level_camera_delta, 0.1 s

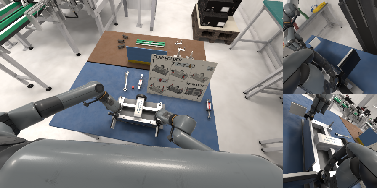R 110 690 206, -4 100 4, -66 -5 75, 1, tips 13 34 123, 25 59 124, 6 45 63, -13 42 57. L -166 691 257, 5 100 -2, -86 5 51, 2, tips 16 -34 123, 25 -60 125, 6 -44 66, -13 -41 59. Base. Head 4 60. Camera 778, 0 87 50, 100 0 0

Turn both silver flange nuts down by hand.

R501500499501545499499t508523491i498477489m500500500r500500500 L502500499499543500498t504479493i498522491m500499499r500499499 B500500500
